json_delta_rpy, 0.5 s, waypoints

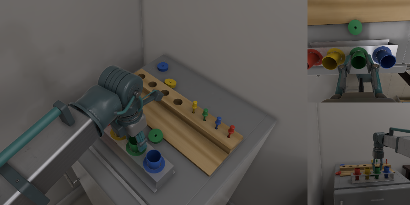R 736 129 91, 10 0 -99, 0 -100 0, 39. Camera 516 -172 652, 47 49 -74, 71 -70 -1

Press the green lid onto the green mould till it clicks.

{"arm": {"position": {"x": -0.1, "y": 0.0, "z": -0.7}, "rotation": {"roll": 0.0, "pitch": 0.1, "yaw": 0.0}, "grip": 0.54}}
